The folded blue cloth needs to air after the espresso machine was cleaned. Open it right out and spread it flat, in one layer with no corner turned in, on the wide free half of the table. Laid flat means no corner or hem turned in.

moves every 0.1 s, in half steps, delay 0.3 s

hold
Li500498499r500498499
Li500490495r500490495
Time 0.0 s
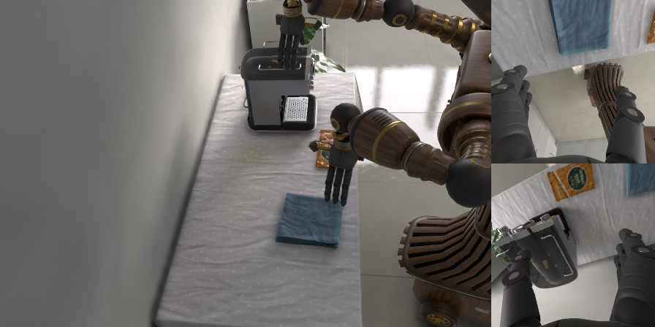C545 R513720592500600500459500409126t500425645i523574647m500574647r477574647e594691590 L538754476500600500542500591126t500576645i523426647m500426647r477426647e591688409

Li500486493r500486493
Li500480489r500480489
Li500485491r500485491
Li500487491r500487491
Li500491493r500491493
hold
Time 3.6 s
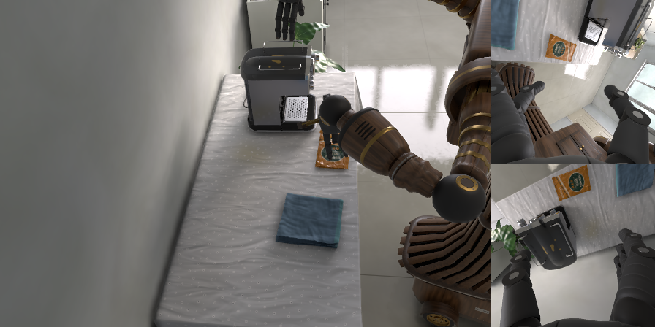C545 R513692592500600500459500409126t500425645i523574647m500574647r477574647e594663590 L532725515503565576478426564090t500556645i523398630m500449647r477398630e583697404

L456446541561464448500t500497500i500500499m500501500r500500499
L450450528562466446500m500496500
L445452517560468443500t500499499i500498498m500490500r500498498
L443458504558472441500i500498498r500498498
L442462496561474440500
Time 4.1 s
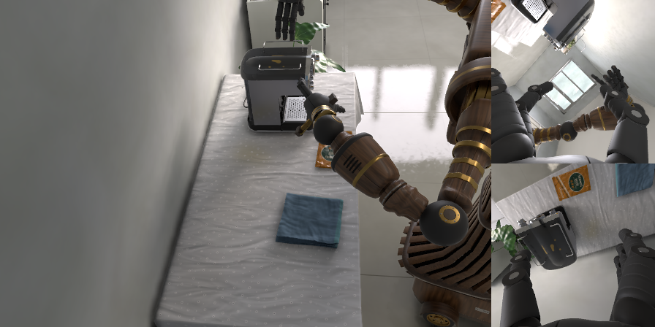C545 R513692592500600500459500409126t500425645i523574647m500574647r477574647e594663590 L520710528489513599428431502076t500550645i523400632m500457647r477400632e581721408

L439472488561476440500
L436480479559478439500
L435490471559482439500i500497498r500497498
L439498470558484443500
L455506476544488455500i500496496r500496496
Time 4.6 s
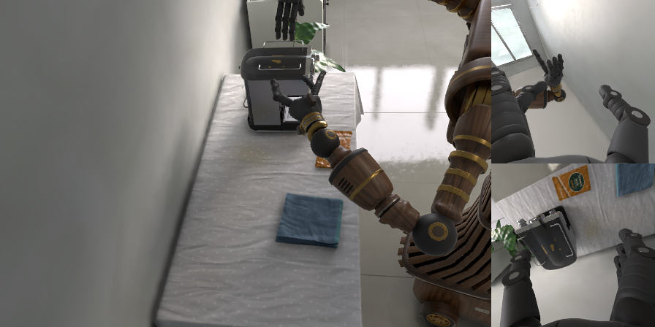C545 R513692592500600500459500409126t500425645i523574647m500574647r477574647e594663590 L502701526461474588409493458080t500549645i523402633m500452647r477402633e582741416

L470506482530492470500
L478506485523494479500i500498498r500498498
L480508487521494481500
L480508485521494479500
L472514480528494471500
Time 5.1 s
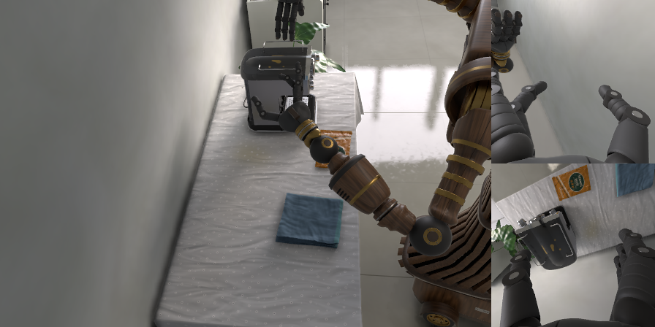C545 R513692592500600500459500409126t500425645i523574647m500574647r477574647e594663590 L490702519441462571421543457079t500549645i523398629m500452647r477398629e584752423

L460528468544490457500
L453544461558488447500
L453556459562486444500
L459566462562486446500
L464572465560486445500
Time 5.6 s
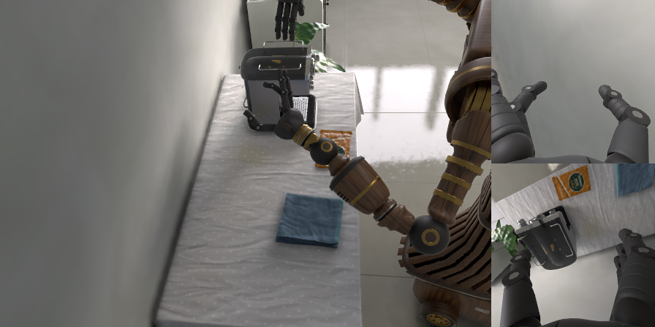C545 R513692592500600500459500409126t500425645i523574647m500574647r477574647e594663590 L480708512423463552445579474079t500549645i523397629m500452647r477397629e586760429

L472578468560486447500
L480584471560484447500
L485590474557482449500
L493592479557480449500
L500596482555478451500
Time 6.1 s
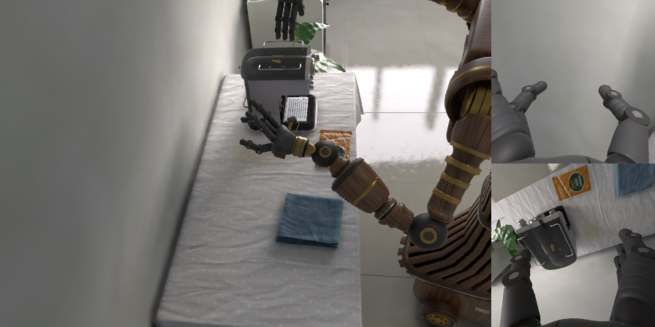C545 R513692592500600500459500409126t500425645i523574647m500574647r477574647e594663590 L471729502404487525493597524079t500549645i523397629m500452647r477397629e590769439

L510596485553476453500
L518596488551476452500
L525594493549474452500
L533590496547472452500
L541588497543470453500
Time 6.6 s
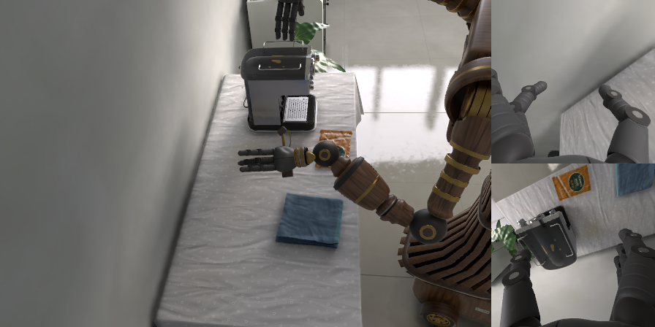C545 R513692592500600500459500409126t500425645i523574647m500574647r477574647e594663590 L471757497403524507522568570079t500549645i523397629m500452647r477397629e593775447

L547584498540470455500
L552580501536468454500
L559574500532466454500
L564566501530464456500
L569560499526462457500
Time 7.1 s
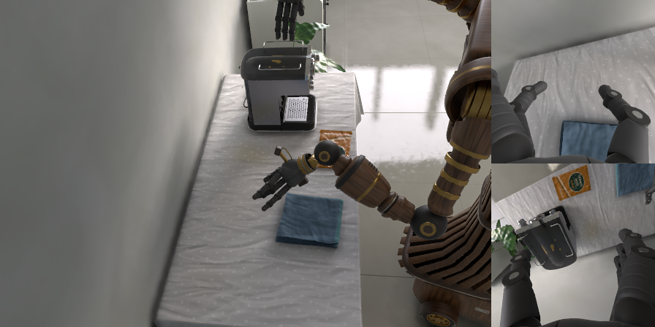C545 R513692592500600500459500409126t500425645i523574647m500574647r477574647e594663590 L483782496421562499518524596079t500549645i523397629m500452647r477397629e595779453

L571554499522462457500
L573546496518462456500
L575538494514462457500
L572530491509466463500
L558520492504474470500
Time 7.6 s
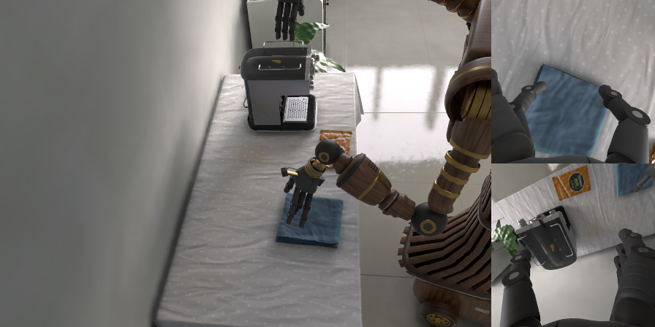C545 R513692592500600500459500409126t500425645i523574647m500574647r477574647e594663590 L503799495454589495486499599079t500549645i523397629m500452647r477397629e596780456

L537510495501482480500
L514504498501492490500
L502500498
hold
hold
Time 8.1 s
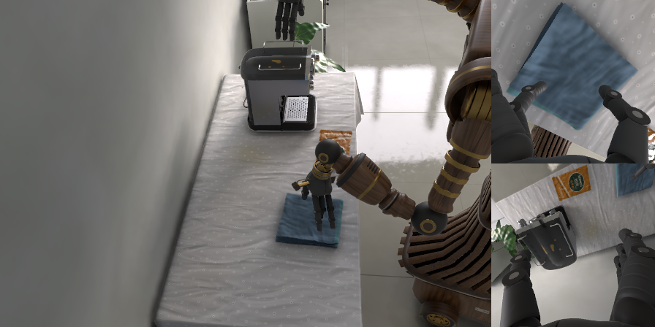C545 R513692592500600500459500409126t500425645i523574647m500574647r477574647e594663590 L516804494477597491465500594079t500549645i523397629m500452647r477397629e597781457

L500524498t500504500m500497500
L500546498
L502550498t500503500m500497500
L500540498
L500530498
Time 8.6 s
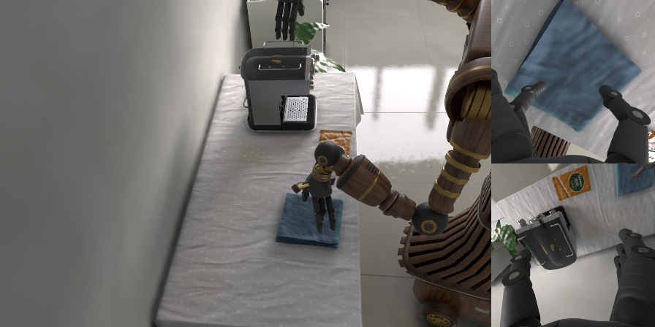C545 R513692592500600500459500409126t500425645i523574647m500574647r477574647e594663590 L516809493477597492465500594083t500551645i523397629m500451647r477397629e599781457

L502520498
L502510500
hold
L500500500
hold
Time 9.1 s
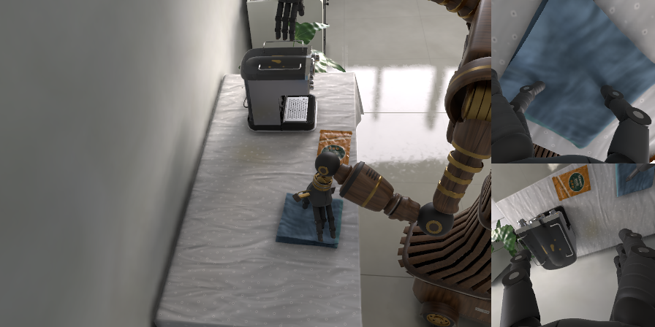C545 R513692592500600500459500409126t500425645i523574647m500574647r477574647e594663590 L516816493477597492465500594086t500552645i523397629m500449647r477397629e602783457

hold
L500502500
L500504500t500501500
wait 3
L489502507500510500500
L478500513500520498500
L469500518500528498500
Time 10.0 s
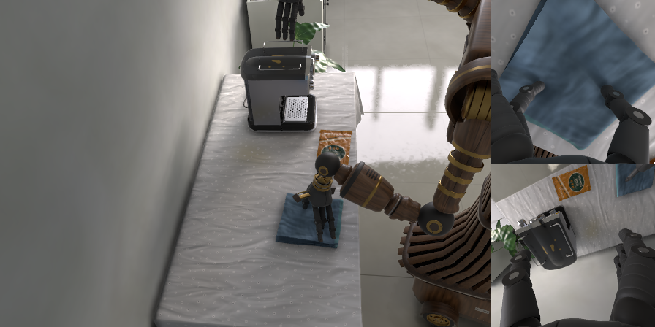C545 R513692592500600500459500409126t500425645i523574647m500574647r477574647e594663590 L516817493477597491465500594086t500552645i523397629m500449646r477397629e602783458

L463500523500536498500
L460502525500538498500
L460500525500538498500
L461500523500538500500
L460502525500538500500t500502500
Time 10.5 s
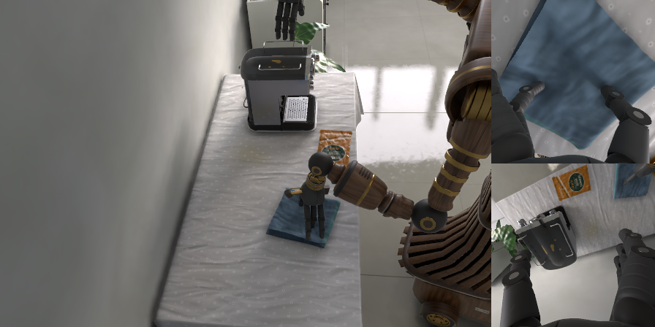C545 R513692592500600500459500409126t500425645i523574647m500574647r477574647e594663590 L509817498477597497489500599086t500552645i523397629m500449646r477397629e595782462

L460500525500538498500
L460500525500538498500m500501501
L461500523500538498500
L461500523500538500500t500501501
L460500525500538500500
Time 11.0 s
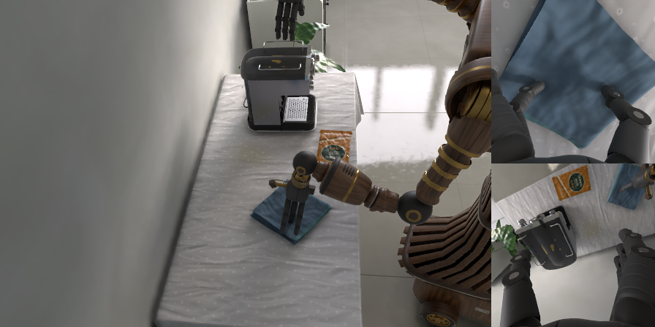C545 R513692592500600500459500409126t500425645i523574647m500574647r477574647e594663590 L498816505479598505525500597087t500553645i523397629m500449646r477397629e586779469

L460500525500538498500
L460502525498536498500
L458502525498536500500t500499500m500500499
L460502525498538500500m500499499
L460502525500538500500t500499499
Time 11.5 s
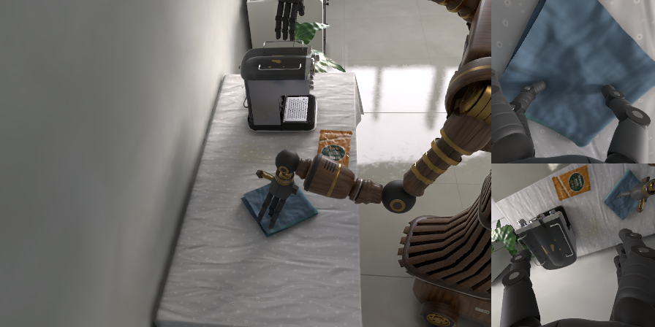C545 R513692592500600500459500409126t500425645i523574647m500574647r477574647e594663590 L487816511484598511557500582087t500554646i523397629m500450647r477397629e575773477

L458500525500538500500
L460500525498536500500
L467500522498532500500
L476498517500524500500t500499500
L487488508500512500500
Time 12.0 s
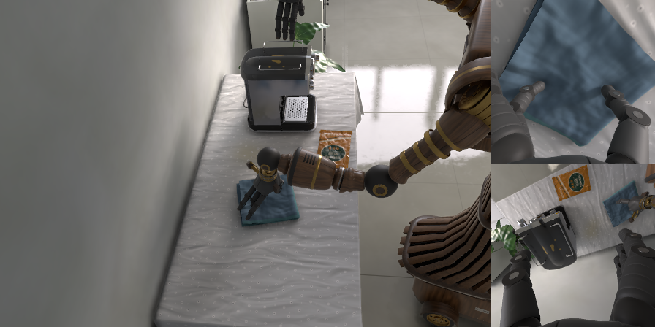C545 R513692592500600500459500409126t500425645i523574647m500574647r477574647e594663590 L476817518490598515582500557086t500553645i523397629m500449646r477397629e563763486

L494476503t500495500m500505500
L486466512t500488500m500513500
L477462523500496502500
L476472525501484504500t500491500m500512500
L483486520503470504500m500512500
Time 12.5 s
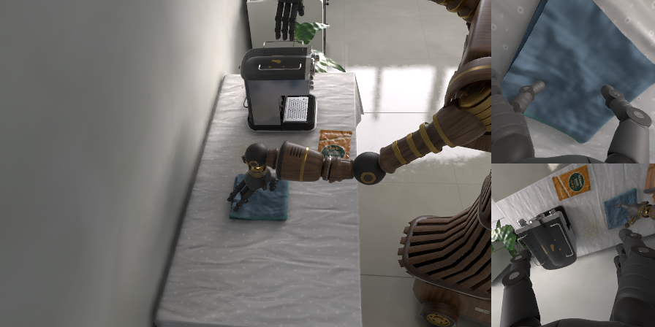C545 R513692592500600500459500409126t500425645i523574647m500574647r477574647e594663590 L472814522493598516590500544082t500551645i523397629m500451646r477397629e558757490

L486492516503464504500t500496500m500512500
L486492516503464506500t500490500m500505500
L486494516505464507500t500488500m500505500
L486496516505464507500t500492500m500501500
L486494516503464506500t500491498i500503502m500518495r500503502
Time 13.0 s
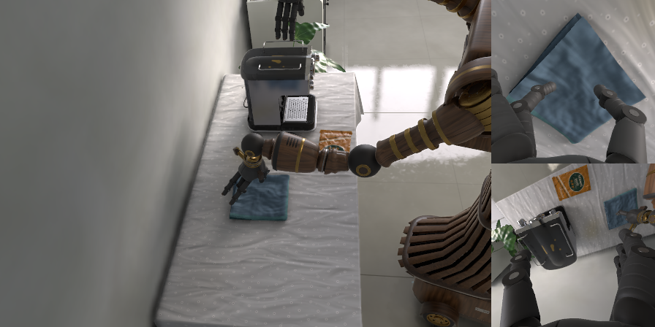C545 R513692592500600500459500409126t500425645i523574647m500574647r477574647e594663590 L466808527486598515578502563053t500540645i523397629m500470646r477397629e557755495

L486494516503464506500t500497500i500500501m500502500r500500501
L486494516503464506500t500492498i500501501m500509498r500501501
L485494518503464506500t500499501i500498499m500493503r500498499
L487494518503466506500m500495502
L486496516505466507500
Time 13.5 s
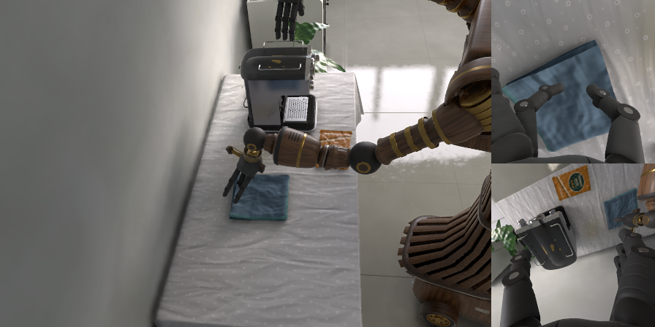C545 R513692592500600500459500409126t500425645i523574647m500574647r477574647e594663590 L462807532475596512552503585032t500529644i523399630m500479645r477399630e558755498

L486496516505464507500
L486494516503464506500m500499500
L490496513501472504500
L493498509502480502500
L497498506502490502500
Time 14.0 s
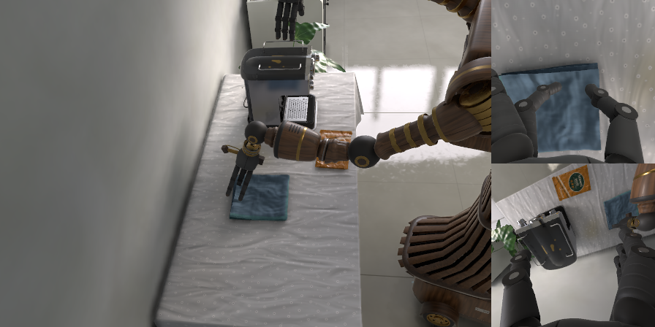C545 R513692592500600500459500409126t500425645i523574647m500574647r477574647e594663590 L457806536467594506520501598036t500528645i523397629m500474647r477397629e557752504

hold
hold
hold
L503526506499506494500t500502500m500498500
L506552513499510490500
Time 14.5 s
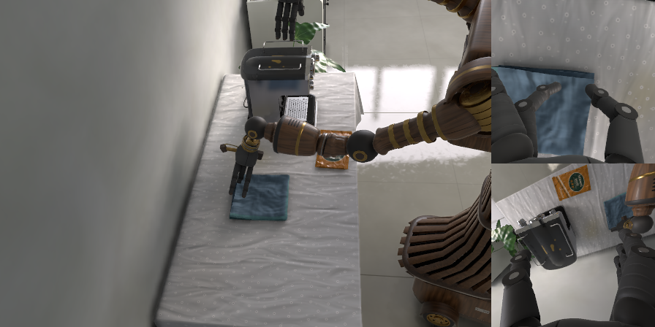C545 R513692592500600500459500409126t500425645i523574647m500574647r477574647e594663590 L456805538464593503508500600036t500528645i523397629m500474647r477397629e557751506

L507552511499508492500
L503538504
L502518500
L502504500
hold
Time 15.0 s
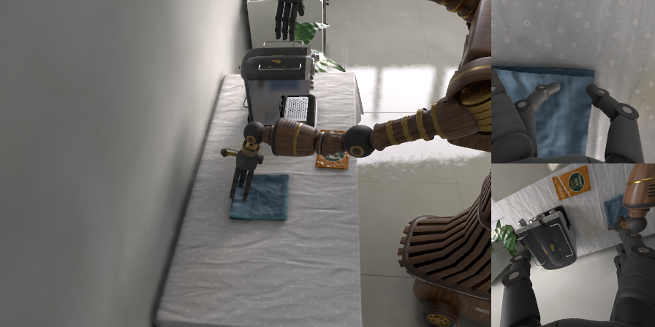C545 R513692592500600500459500409126t500425645i523574647m500574647r477574647e594663590 L457815540469595504513500599040t500529645i523397629m500472647r477397629e554746508

hold
L500498500
L500494500t500496500m500505500
Lt500495500m500506500
Lt500495500
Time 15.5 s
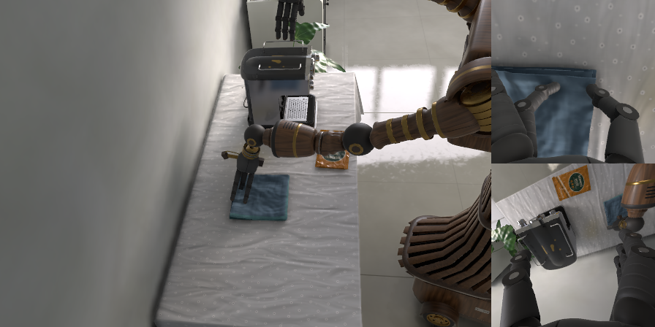C545 R513692592500600500459500409126t500425645i523574647m500574647r477574647e594663590 L457816540469595504513500599040t500529645i523397629m500472647r477397629e554746508

Lt500495500m500506500
Lt500495500m500506500
Lt500495500m500506500
Lt500495500m500506500
Lt500495500m500506500
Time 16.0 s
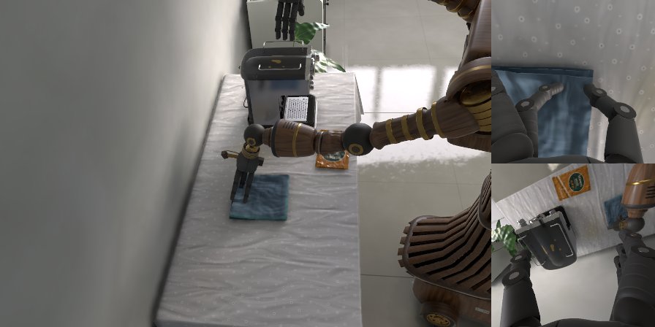C545 R513692592500600500459500409126t500425645i523574647m500574647r477574647e594663590 L457815540469595504513500599028t500524645i523397629m500479647r477397629e554746508

Lt500495500m500506500
Lt500495500m500506500
Lt500495500m500506500
Lt500495500m500507499
Lt500495500m500507499
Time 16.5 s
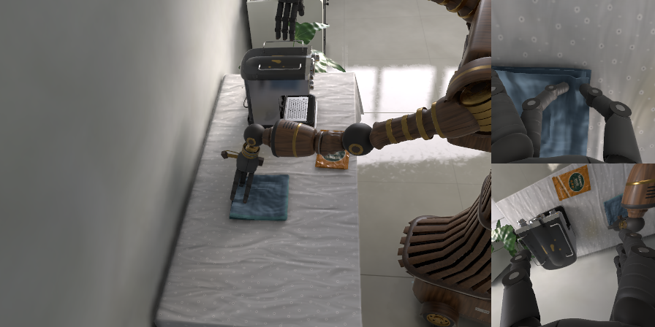C545 R513692592500600500459500409126t500425645i523574647m500574647r477574647e594663590 L457815540469595504513500599013t500518645i523397629m500487647r477397629e554746508

Lt500494500m500507499
Lm500507499
Lt500494500m500507499
Lt500496499m500506498
Lt500492497i500502502m500512495r500502502
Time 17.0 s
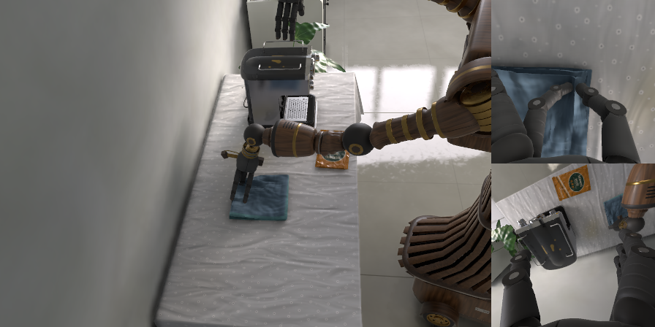C545 R513692592500600500459500409126t500425645i523574647m500574647r477574647e594663590 L457815540469595504513500599002t500512646i523397629m500493648r477397629e554746508

Lt500491496i500506505m500514494r500506505
Li500508506r500508506
Lt500491496i500507506m500514494r500507506
Li500506505r500506505
Li500507505r500507505
Li500503502r500503502
hold
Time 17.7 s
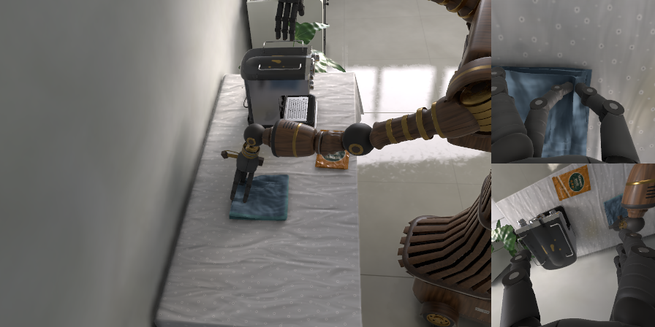C545 R513692592500600500459500409126t500425645i523574647m500574647r477574647e594663590 L457815540469595504513500599001t500512646i523405635m500493649r477405635e554746508

Li500502501r500502501
Li500503502r500503502
Li500504502r500504502
Li500503502r500503502
Li500503501r500503501
Li500503502r500503502
hold
Li500503501r500503501
Li500501500r500501500
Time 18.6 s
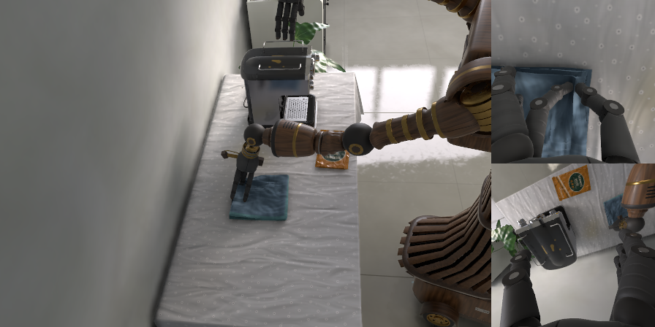C545 R513692592500600500459500409126t500425645i523574647m500574647r477574647e594663590 L457815540469595504513500599001t500512646i523415642m500493649r477415642e554746508

hold
Li500501500r500501500
hold
L502498500
L508486501501506504500
L518470504501514506500
L529452506501524506500
L537440507502530502500
L546440504500534500500
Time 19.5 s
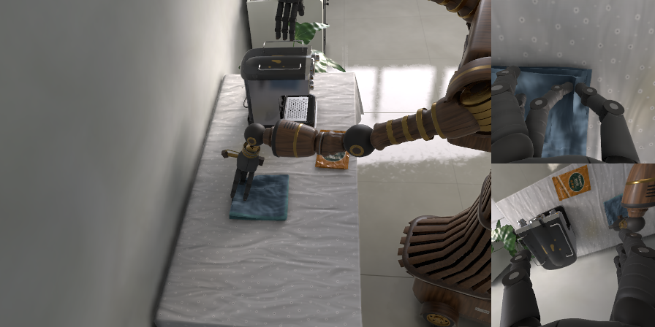C545 R513692592500600500459500409126t500425645i523574647m500574647r477574647e594663590 L458813540468595505516500599001t500512646i523418643m500493649r477418643e558752506

L552440505500536500500
L556448501500538500500
L561454500500538498500
L567458497498538498500
L573458496500538498500
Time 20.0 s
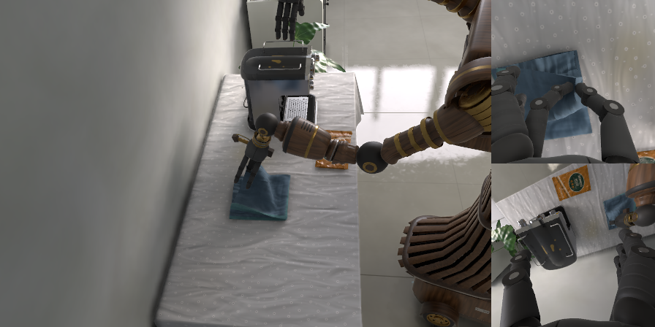C545 R513692592500600500459500409126t500425645i523574647m500574647r477574647e594663590 L470798542468594516545500589001t500512646i523418643m500493649r477418643e567764501

L578464492500538498500
L580468491500538498500
L580476489502538500500
L578486488502536500500
L578498488504538501500
